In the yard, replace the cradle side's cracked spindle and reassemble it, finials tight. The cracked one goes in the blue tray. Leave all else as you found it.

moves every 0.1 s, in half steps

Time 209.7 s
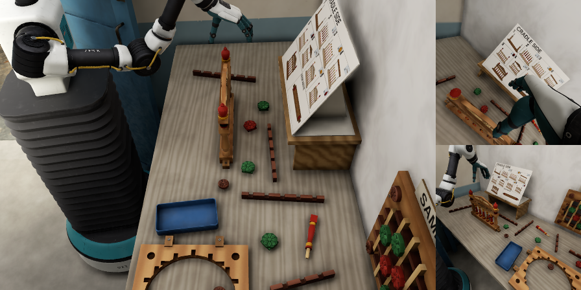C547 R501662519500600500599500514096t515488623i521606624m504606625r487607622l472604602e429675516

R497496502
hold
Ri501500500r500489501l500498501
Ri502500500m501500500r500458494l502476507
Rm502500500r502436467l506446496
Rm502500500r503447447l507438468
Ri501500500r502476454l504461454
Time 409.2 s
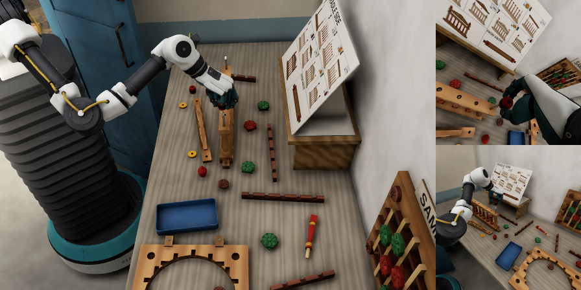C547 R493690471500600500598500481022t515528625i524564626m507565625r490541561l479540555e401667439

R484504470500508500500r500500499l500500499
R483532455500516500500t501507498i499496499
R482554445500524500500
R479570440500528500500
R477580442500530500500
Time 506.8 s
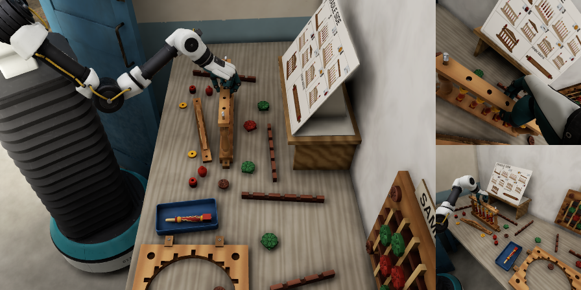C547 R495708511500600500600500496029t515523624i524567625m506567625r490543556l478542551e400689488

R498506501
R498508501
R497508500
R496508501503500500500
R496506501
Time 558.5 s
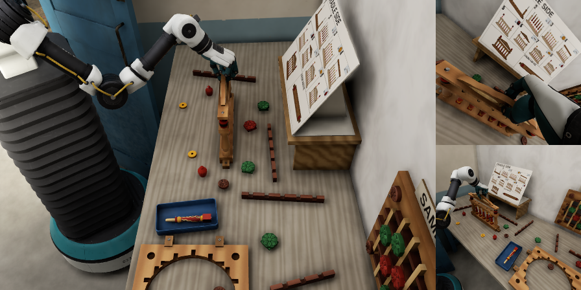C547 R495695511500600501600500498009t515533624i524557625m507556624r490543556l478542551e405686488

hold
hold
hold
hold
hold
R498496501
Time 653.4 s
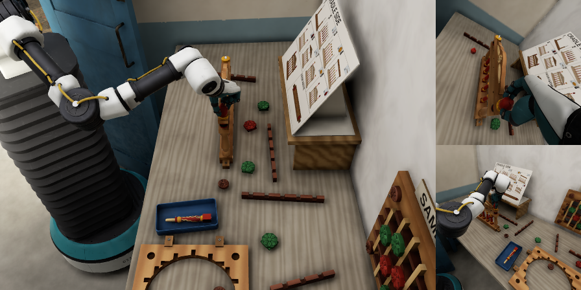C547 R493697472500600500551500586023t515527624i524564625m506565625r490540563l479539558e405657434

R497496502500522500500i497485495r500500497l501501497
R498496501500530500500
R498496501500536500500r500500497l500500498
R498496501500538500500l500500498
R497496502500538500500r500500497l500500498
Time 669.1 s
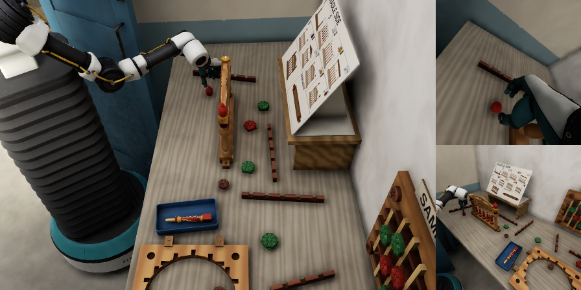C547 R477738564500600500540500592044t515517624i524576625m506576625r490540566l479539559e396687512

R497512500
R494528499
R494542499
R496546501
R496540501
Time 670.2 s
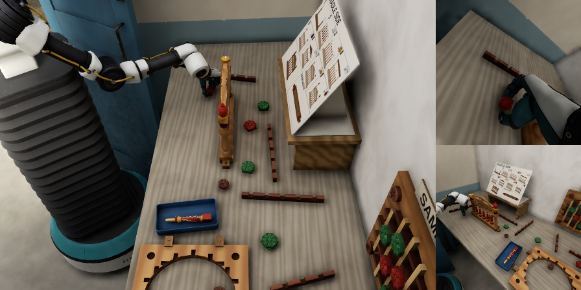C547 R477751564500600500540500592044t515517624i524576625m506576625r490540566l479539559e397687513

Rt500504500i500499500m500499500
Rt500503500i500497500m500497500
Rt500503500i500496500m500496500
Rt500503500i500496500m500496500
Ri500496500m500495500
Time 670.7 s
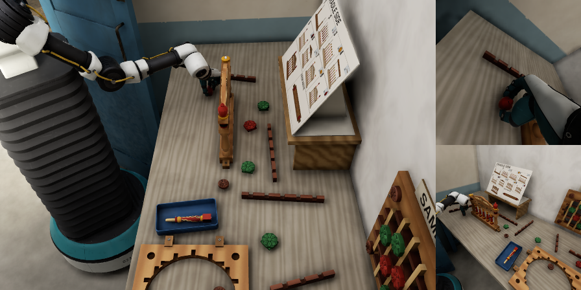C547 R477751564500600500540500592029t515524624i524568625m506568625r490540566l479539559e397687513

Rt500504500i500497500
Rt500502500i499499500m500499500
Rt500505499i499498500m500498499r500500497l500500498
hold
R498488501t500506499i500497499m500497499l501500497
R498474501r500500497
R496454501l501500498
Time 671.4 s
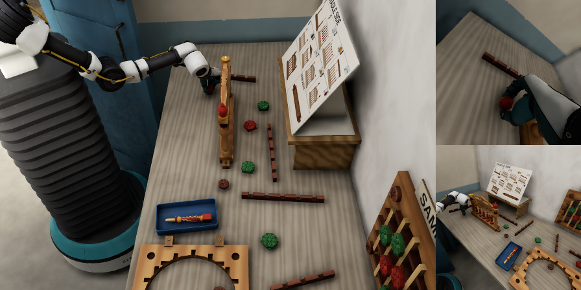C547 R477749564500600500540500592026t515526624i524567625m506567625r490540563l479539557e397687513

R493436501500496500500r500500497l500501498
R492416499500492500500r499501498
R493398495500486500500
R498388491500480500500l500501499
R509384488500474500500
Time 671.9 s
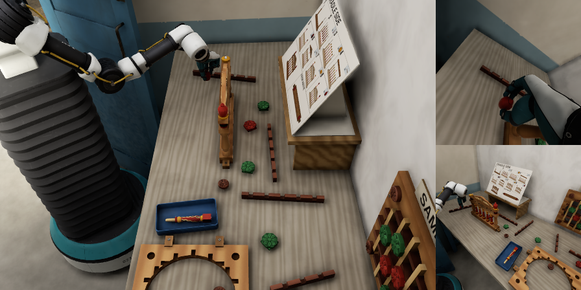C547 R476727563501600500531500595026t515526624i524567625m506567625r490541560l479540554e397687511

R522386486498472501500
R533390484498470501500
R541392481500468503500
R547394476501468502500
R551402471500472500500
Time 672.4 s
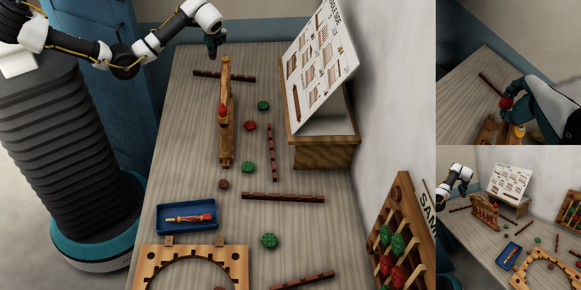C547 R485700558500600500505500600026t515526624i524567625m506567625r490541560l479541554e415671510

R550420466500476500500
R544444463500482500500
R534470466500490500500
R521496476
R507514489
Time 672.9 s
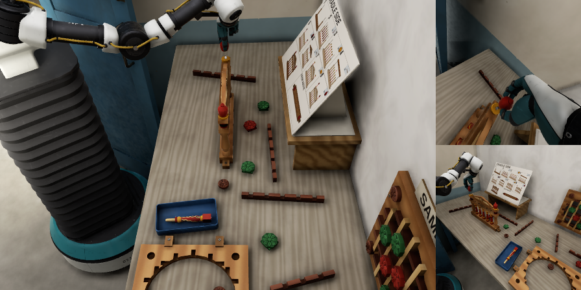C547 R496689550500600500491500600026t515526624i524567625m506567625r490541560l479541554e426654509

R500518497
hold
hold
R496496501
hold
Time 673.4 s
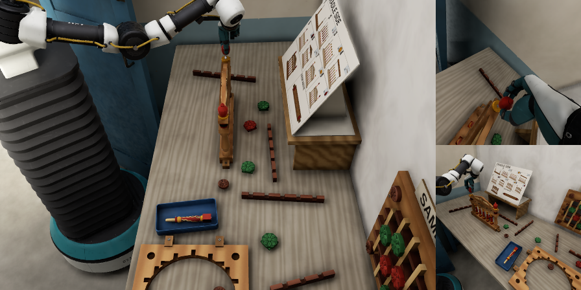C547 R497691550500600500491500600026t515526624i524567625m506567625r490541560l479541554e426654509

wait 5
R496494501
hold
hold
hold
R496498501
R494502502499500498500
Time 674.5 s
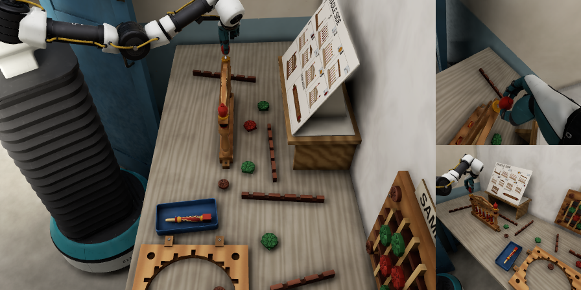C547 R497691550500600500491500600026t515526624i524567625m506567625r490541560l479541554e426654509

R494506502
R496506501499500498500
R496506501
R496504501
R496504501t502506499r500501499
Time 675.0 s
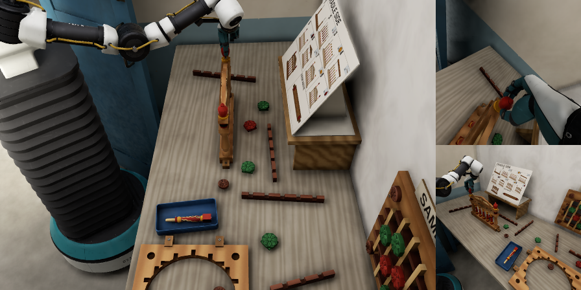C547 R496694550501600499491501600026t515526624i524567625m506567625r490541560l479541554e425656509

R496502501
R494504499
R494504499
R496504501
hold
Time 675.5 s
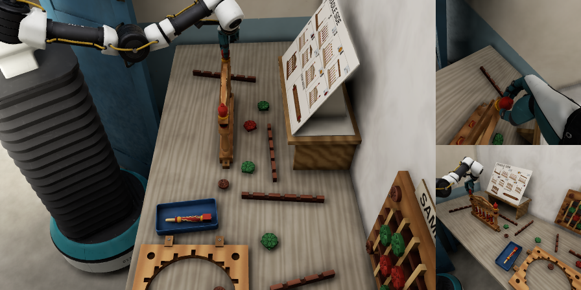C547 R496695550501600499491501600026t516526624i524567625m506566625r490542559l479541554e425656509

hold
Rt500506499
hold
R496498501
hold
Rt500508498m500497499
R496498501500502500500t500511497i499496499m500495498r500500499l500500499
R496496501501506502500t500512497i499495499m500495499r500501498l500501498
R496494501501518502500
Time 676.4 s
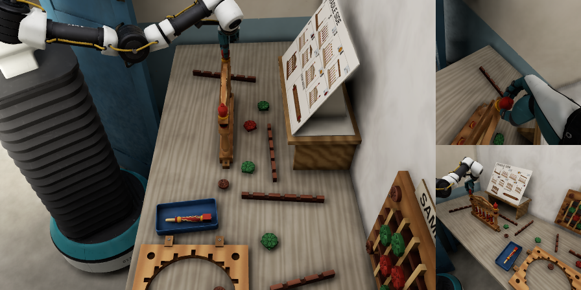C547 R496695550500600499495501600025t515526624i524566625m506566625r490542558l478541552e424657509

R496494501502534499500r500501498l500501498
R496494501502560499500
R496494501500582500500
R496496501500598500500
R496496501500608500500
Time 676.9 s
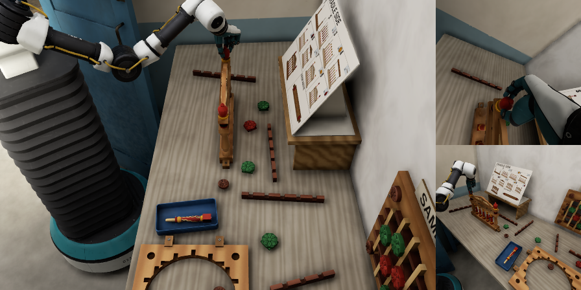C547 R496695550500600500556500583025t514527624i524566625m506567626r490543556l478542551e415673506

R496496501499614498500
R497496500499616498500t503511497m500493497
R497496500497616500500
R497496500498614501500
R496494501497614500500
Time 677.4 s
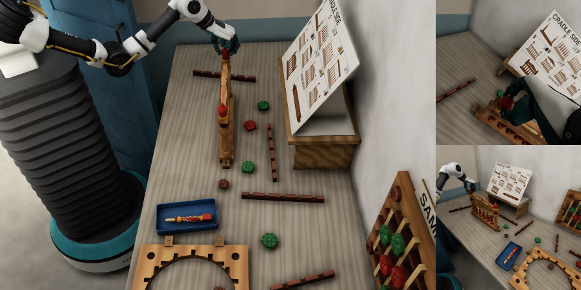C547 R496695550500600501600501495025t515527624i524567625m506567625r490543556l478542551e403678521

R496494501497614500500
R496494501497606500500
R496494501497594500500
R496494501498584501500
R496494501498556501500
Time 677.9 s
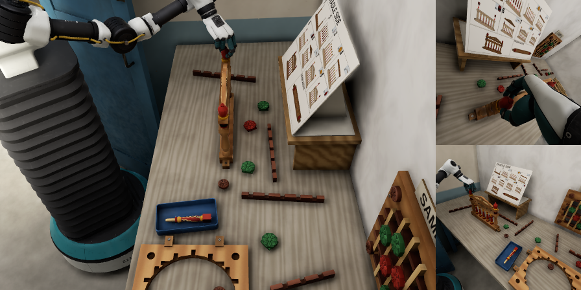C547 R496695550500600500562500422025t515527624i524567625m506567625r490543556l478542551e408663533

R494494499500524500500
hold
R494494499500500500500
hold
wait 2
R497494500500498500500t500506499i500497500m500496499
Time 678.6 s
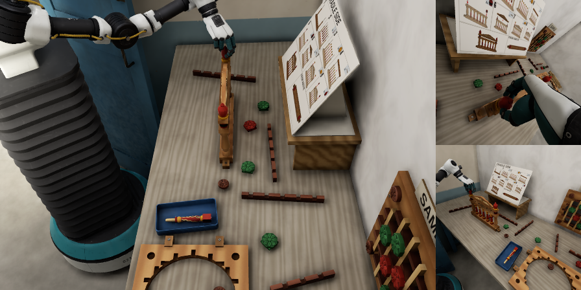C547 R496695550500600500558500419025t516527624i524567625m506567625r490543556l478542551e410659534

R497494500500494500500t500501500i500499500m500499500
R497494500500482500500t500498500i500502500m500502500
R499496498500468500500
R499496498500442500500
R497498500500416500500
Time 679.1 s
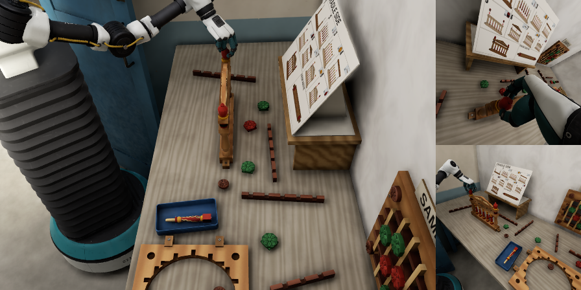C547 R496695550500600500581500441029t516524624i524569625m506568625r490543556l478542551e407666531

R497498500500400500500
R497496500500398500500
R497496500500398500500
R496496501500400500500
R497496502502400499500
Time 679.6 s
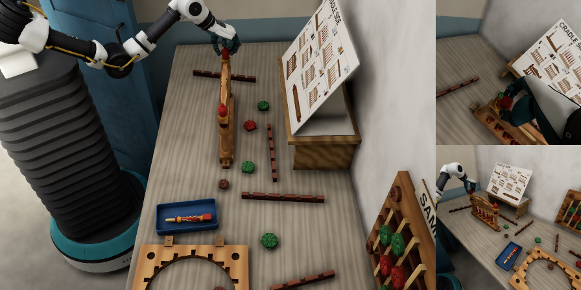C547 R496695549500600499596500527029t516525624i524569625m506569625r490543556l478542551e404678519

R497496502502400499500
R496498501500400500500
R496496501501398502500
R496496501501398502500
R497496500501402502500
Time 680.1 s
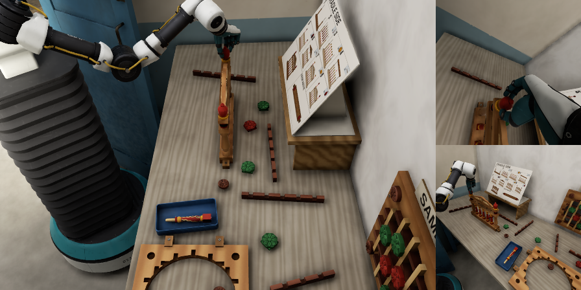C547 R496695550501600499539500592029t516525624i524569625m506569625r490543556l478542551e415673507

R497496500501414502500
R496494501501430502500
R496494501501440502500
R496494501501456502500
R496494501500478500500t500501500
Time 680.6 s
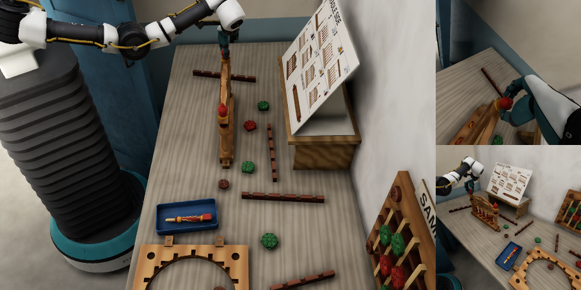C547 R496695550500600500486500599030t516524624i524569625m506569625r490543556l478542551e426654509

hold
hold
R496498501500504500500t499499500i500495500m500495500r500497510l501497509
R496498501500508500500
R497496500500520500500i500495500m500495500
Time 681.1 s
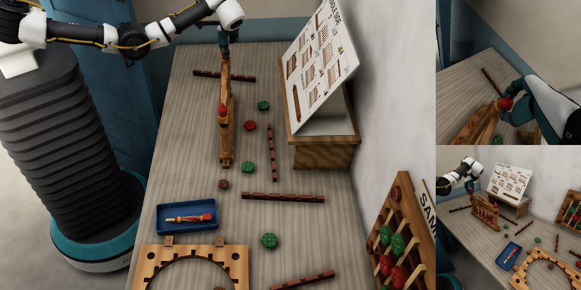C547 R496695550500600500489500599028t515523624i524565625m506566626r490540565l479539559e425654509

R497496500500534500500i500495500m500501500l500500502
R496498498500556500500t500501500i499499500m500499499
R496498498500576500500t500506499i499498499m500496498r500501499l500500499
R496498498499588498500t501510498i499496498m500493498r500500497l501500497
R499496498499594498500t501511498i499494498
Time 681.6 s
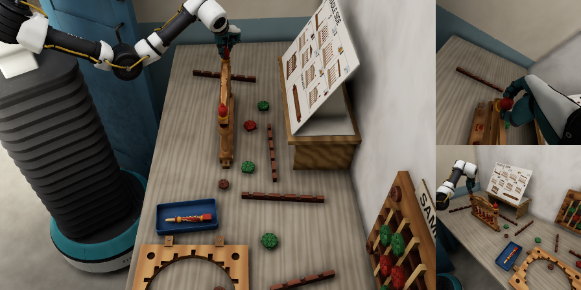C547 R496695550500600500548500588025t515526624i524565625m507567626r490540564l479539558e416671506

R497496500500598500500r500500497
R497496500500600500500m499492497r500500497l501500497
R497496500500600500500i499493498r500500497
R497496500497600500500t500508498r500500497
R496496498497600500500r500500497l500500498
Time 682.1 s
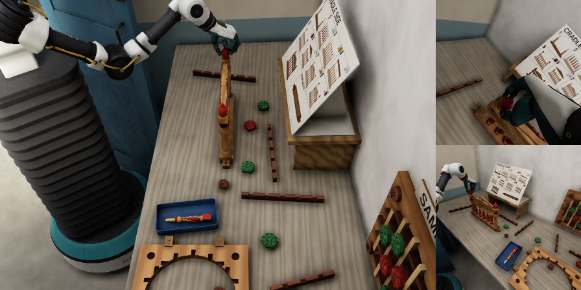C547 R496695550500600501598500518024t516526624i525565625m506566625r490540560l479539554e405679517

R496496498497600500500
R496496498497602500500
R496496498498602501500m500493498r500501498l500501498
R496496498498596501500
R496496498497588500500
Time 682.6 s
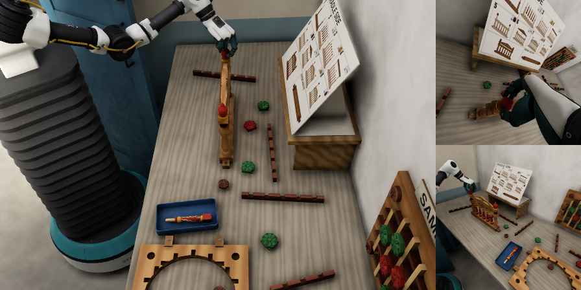C547 R497695550500600501577500436025t516525624i525564625m506565625r490540557l479540552e406669530

R496496498497572500500
R494496499500540500500t500510498i498495499r499501499l500501499
R494494499500514500500
hold
R494496499m500495498r500502499l500501500
Rt500509498i499496499m500496498r500501500
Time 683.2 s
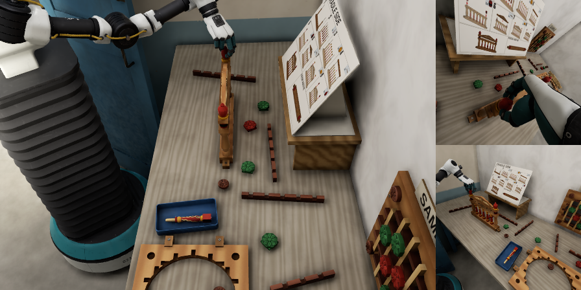C547 R497695550501600500558499419025t516525624i524564625m506565625r490542556l478541551e410659534

R494496499501484502500t500504499i500498499m500498499
R494496499501464502500t500499500i500501500m500501500r500499500l500499500
R496496501500436500500t499497500i500503500m500503500r500499500
R496496501500412500500
R496498501500396500500
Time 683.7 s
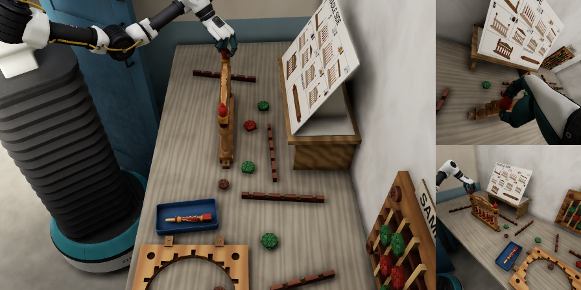C547 R496695549500600500586500449030t516522624i524568626m506568625r490541556l478541551e405670529

R496498501500388500500t500501500
R497498502500384500500
R497496502500384500500i500498500
R497496502500384500500
R496496501502384499500
